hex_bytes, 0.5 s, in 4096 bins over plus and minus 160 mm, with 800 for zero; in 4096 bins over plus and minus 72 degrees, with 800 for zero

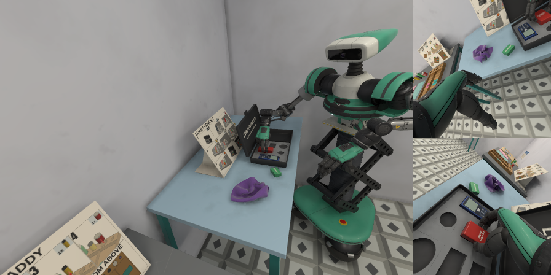R 278 625 1013, 0 100 0, -45 0 -89, 34, tips 15 20 124, 24 69 125, 6 69 125, -10 43 56, -22 41 51. L 454 535 629, 0 100 -1, 99 0 -12, 96, tips 15 12 123, 21 -106 124, 4 -106 125, -13 -107 122, -28 -104 102. Base. Camera 669, -6 44 90, 99 15 0

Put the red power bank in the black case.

7FF80582C8008017F2CC37F07AB82180882D81380382680D800800800800800800800800800800800800000800800800800800800800800800800800800800800800800800800
